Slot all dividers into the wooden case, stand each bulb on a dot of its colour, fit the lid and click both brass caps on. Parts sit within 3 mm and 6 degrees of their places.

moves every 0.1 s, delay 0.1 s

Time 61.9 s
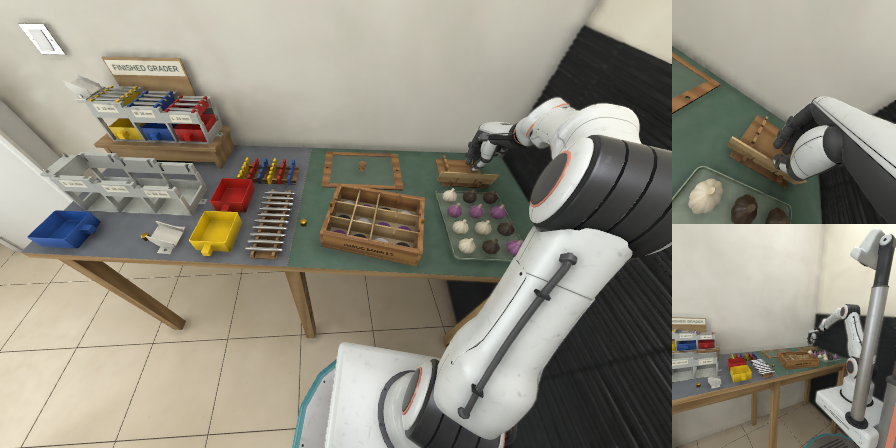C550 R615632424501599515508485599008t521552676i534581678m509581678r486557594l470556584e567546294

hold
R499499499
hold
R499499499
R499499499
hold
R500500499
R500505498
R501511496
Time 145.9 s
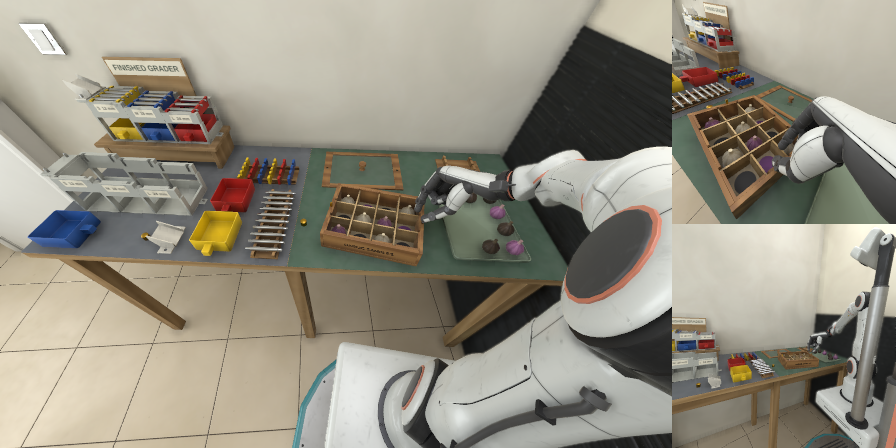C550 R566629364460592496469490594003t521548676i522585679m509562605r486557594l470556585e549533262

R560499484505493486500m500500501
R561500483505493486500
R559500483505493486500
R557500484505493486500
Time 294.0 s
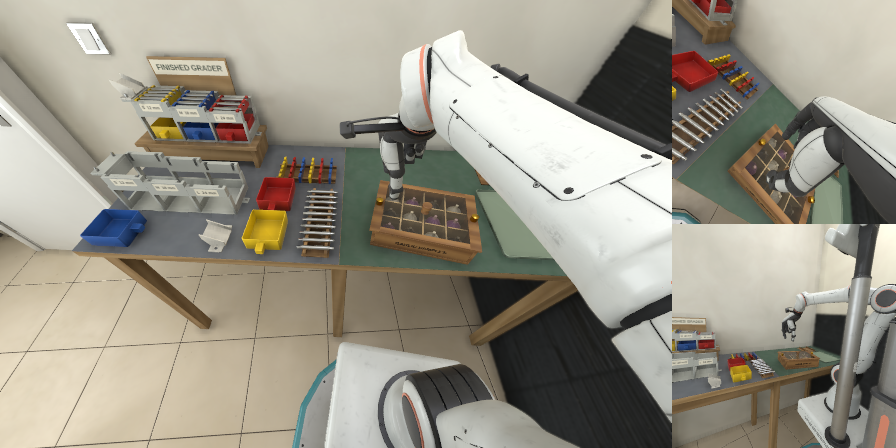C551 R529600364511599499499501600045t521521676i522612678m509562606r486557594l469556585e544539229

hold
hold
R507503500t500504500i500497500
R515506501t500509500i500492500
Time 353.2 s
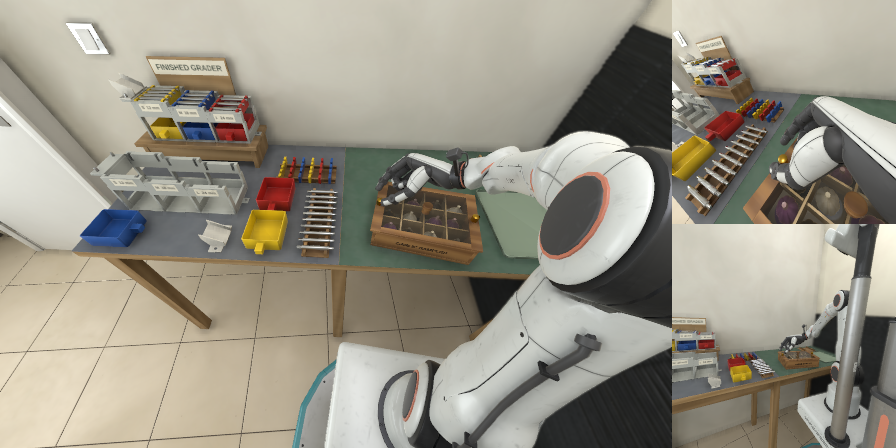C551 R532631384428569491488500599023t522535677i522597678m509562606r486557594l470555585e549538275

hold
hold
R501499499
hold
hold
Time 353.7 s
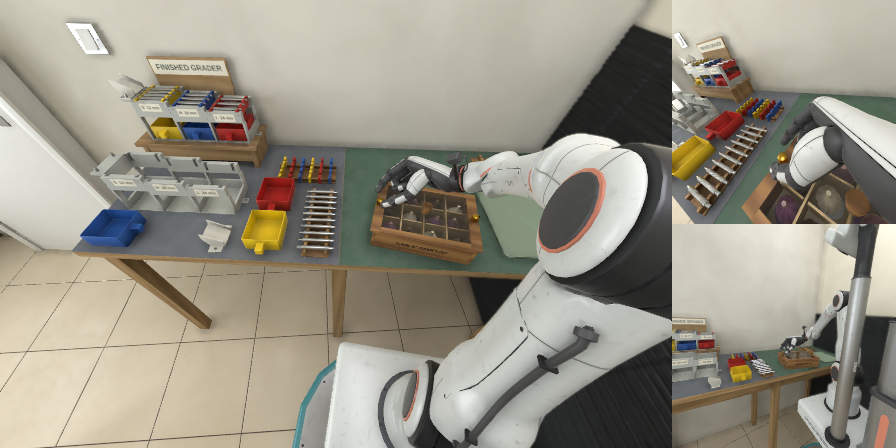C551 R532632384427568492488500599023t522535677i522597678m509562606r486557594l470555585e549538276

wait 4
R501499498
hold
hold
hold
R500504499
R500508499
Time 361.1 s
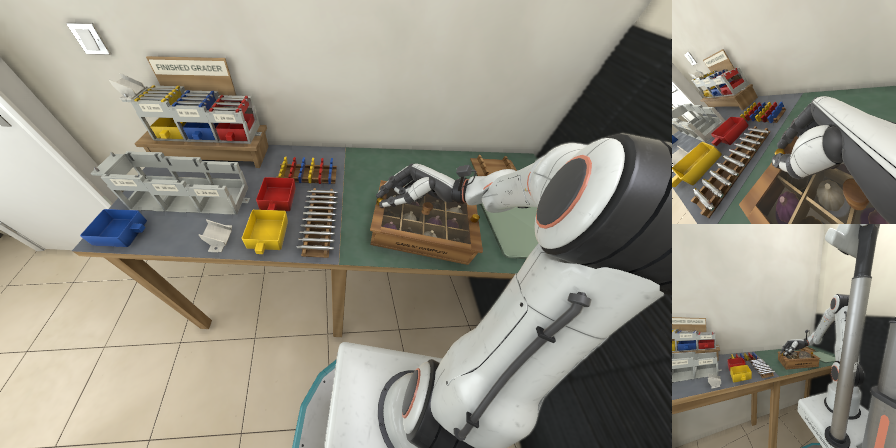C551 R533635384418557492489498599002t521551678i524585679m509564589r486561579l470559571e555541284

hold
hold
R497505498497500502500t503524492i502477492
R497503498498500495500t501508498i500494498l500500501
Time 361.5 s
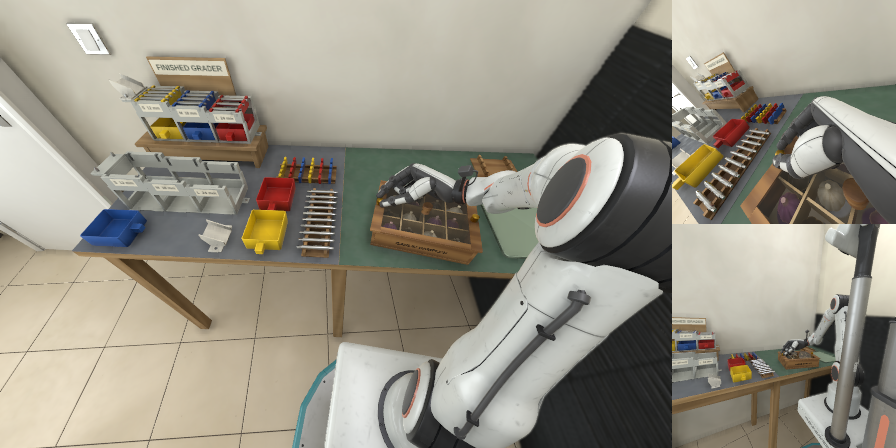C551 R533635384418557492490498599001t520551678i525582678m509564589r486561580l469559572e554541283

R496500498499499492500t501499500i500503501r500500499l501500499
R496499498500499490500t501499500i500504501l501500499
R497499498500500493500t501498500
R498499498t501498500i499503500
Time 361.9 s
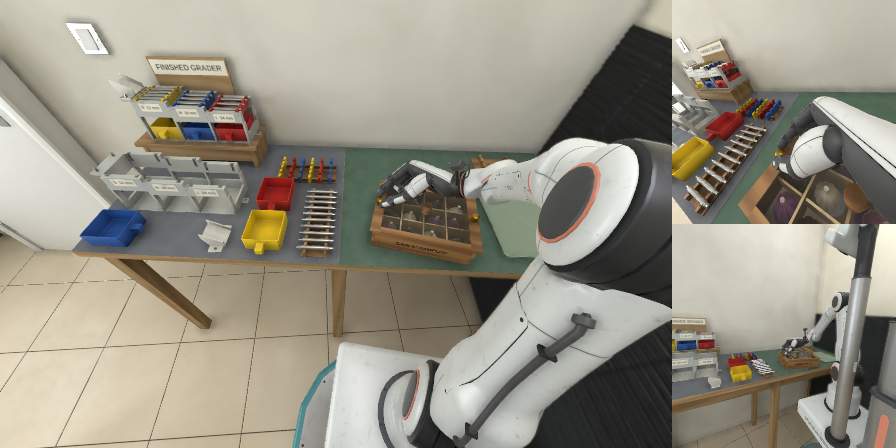C551 R533634383426567492489499599005t520549678i525587680m509564589r486561579l470559571e550539278

R499494499500500499500t501494499i499505499m500499502r500499502l501499502
R500486499500499498500t500498500i498501499m500500503r500497504l500500504
R499474499500500494500t500495499i498504499m500498509r500496505l501498504
R499466499501500490500t500492499i498508499m500499506r500499507l500498508
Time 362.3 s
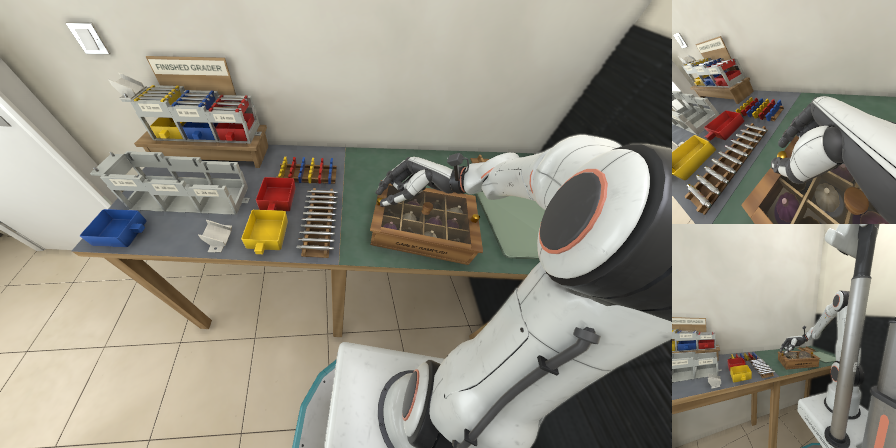C551 R532629383429570492489500599011t521545677i523590679m509563593r486558583l469558575e548537273

R503459496502501486500t500487499i499513499m500496507r500499505l500499505
R509459492501502483500t500484500i499516500m500498506l500499503
R522469485500504482500t501483500i500517500r500500503l500500502
R535480479500506483500i500510500m499502505r500500503l500500502
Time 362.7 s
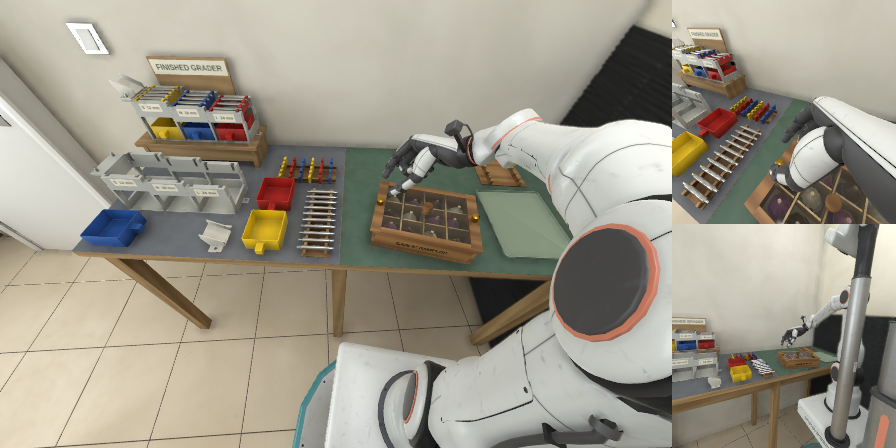C551 R538614380447585495493501600036t521527677i521609678m509560602r486557589l469556580e541535258

R543488474499508484500t500494500i500503500r500500503l500500502
R546491473499509484500r500500503l500500502
R546492474499509484500l501500502
R545492473498508484500r499500502l501500502
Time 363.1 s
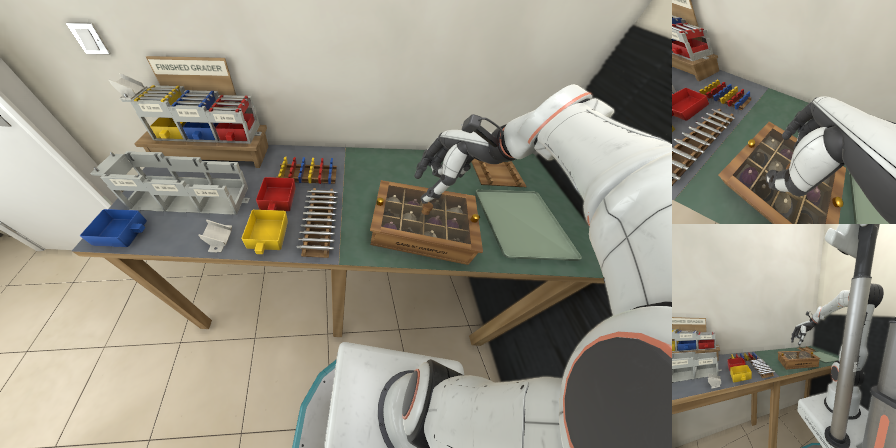C551 R558610369468595501507501600045t521521677i521612678m508562605r486557593l469556583e534536245

R545492473497508483500l501499501
R545492474498508483500r500500501l500499501
R542493476498508485500
R536495480498507487500
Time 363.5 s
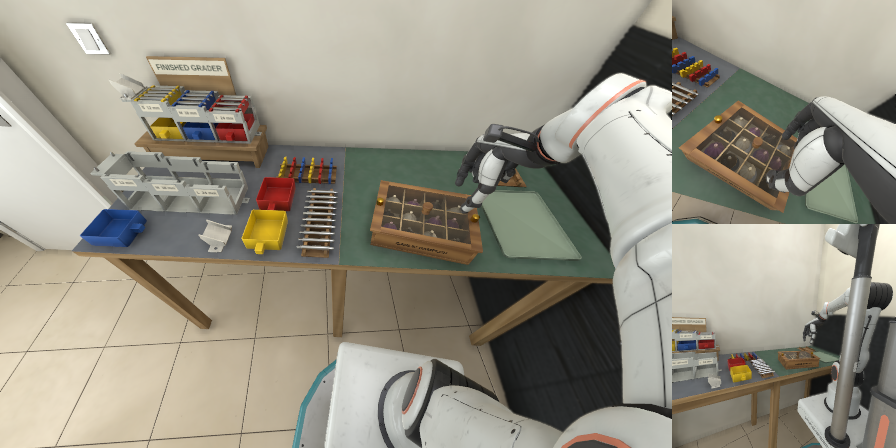C551 R578607358490599502520500598044t521521677i521612678m508562605r486557594l469555584e527538237

R526497486498504490500
R515499491498502493500
R507501495
hold
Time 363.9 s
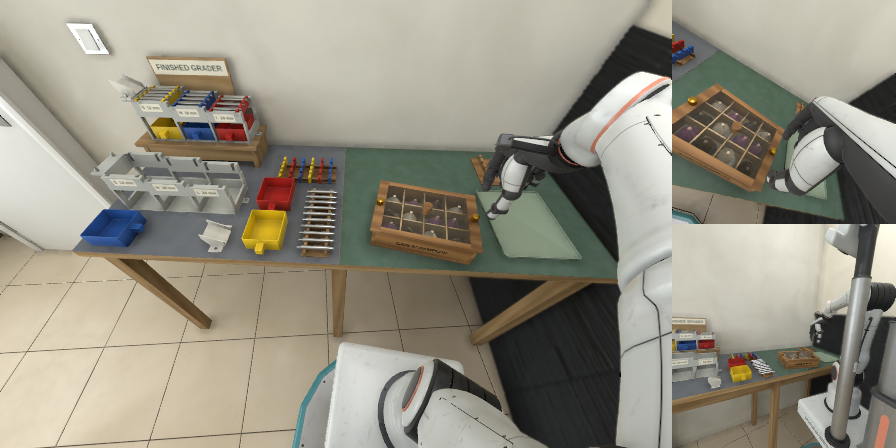C551 R586606354500600501525499597044t521521677i521612678m508562605r486557594l469555584e525539235

R501500500
hold
hold
hold
hold
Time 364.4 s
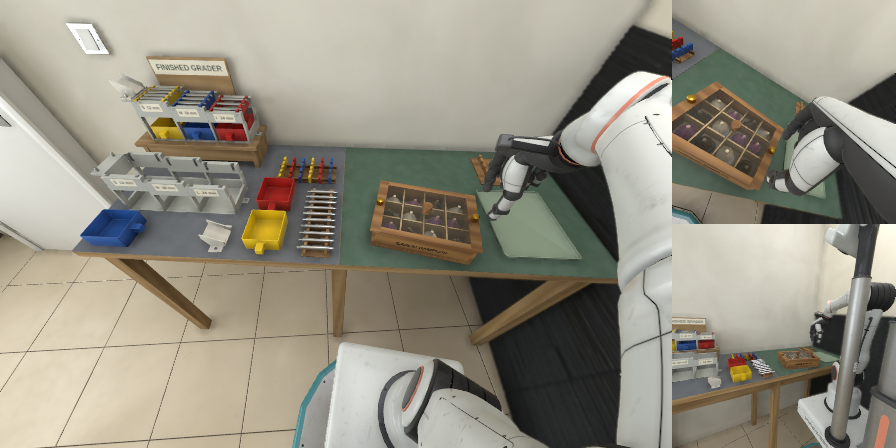C551 R586606354500600500525500597044t521521677i521612678m508562605r486557594l469555584e525539235

hold
R500501500
hold
hold
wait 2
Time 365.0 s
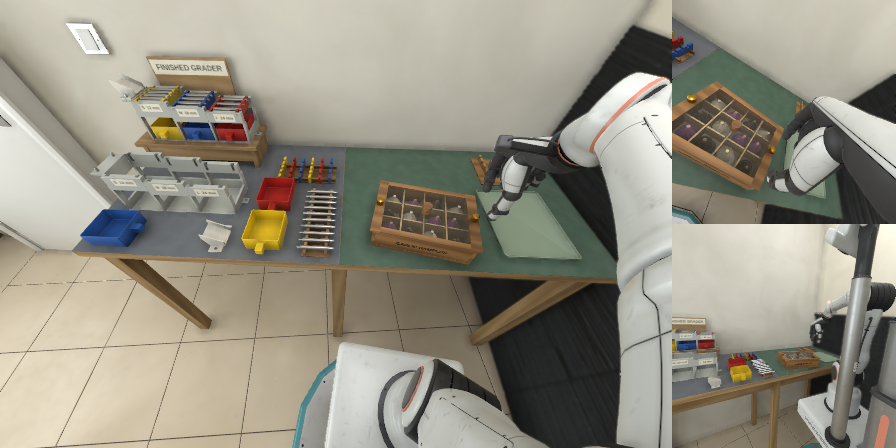C551 R586606354500600500525500597044t521521677i521612678m508562605r486557594l469555584e525539235

hold
hold
hold
hold
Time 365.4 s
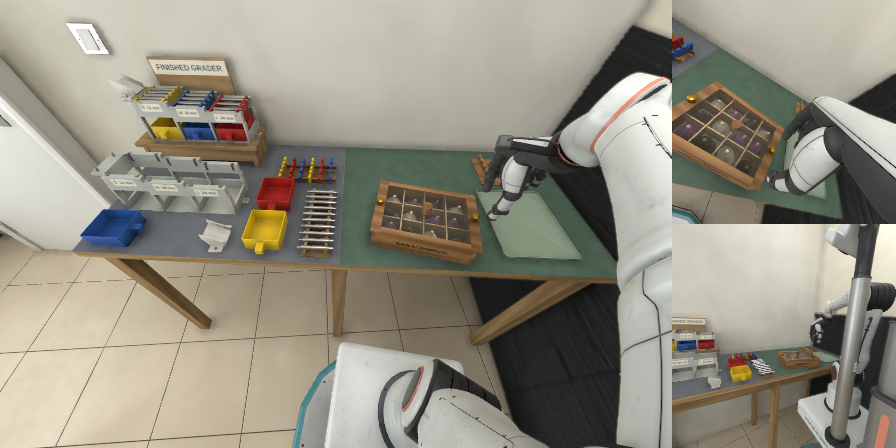C551 R586606354500600500525500597044t521521677i521612678m508562605r486557594l469555584e525539235

hold
hold
hold
hold
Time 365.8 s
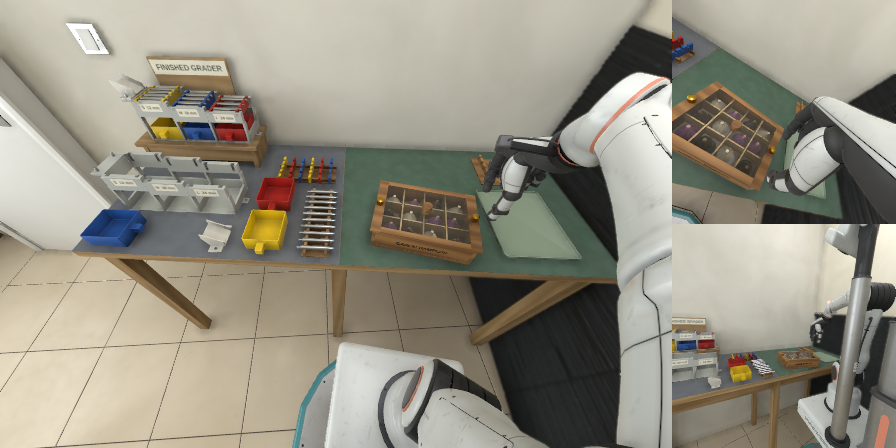C551 R586606354500600500525500597044t521521677i521612678m508562605r486557594l469555584e525539235

done
